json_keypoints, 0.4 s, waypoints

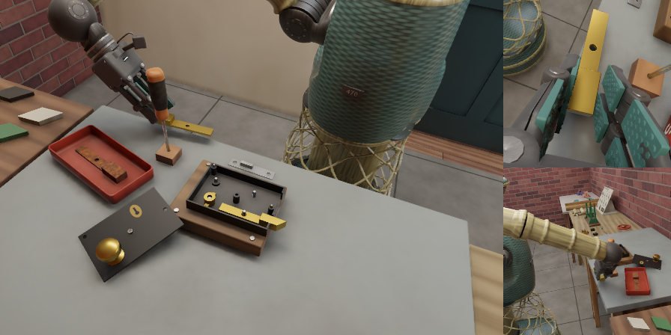R 620 -324 60, -18 66 -73, 96 27 1, 25. Camera 1107 143 540, -65 -30 -70, -49 87 8
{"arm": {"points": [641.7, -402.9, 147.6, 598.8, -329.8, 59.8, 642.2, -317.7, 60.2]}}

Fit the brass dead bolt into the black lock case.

{"arm": {"points": [592.3, -324.6, 210.8, 532.7, -285.7, 113.6, 545.9, -270.3, 113.8]}}
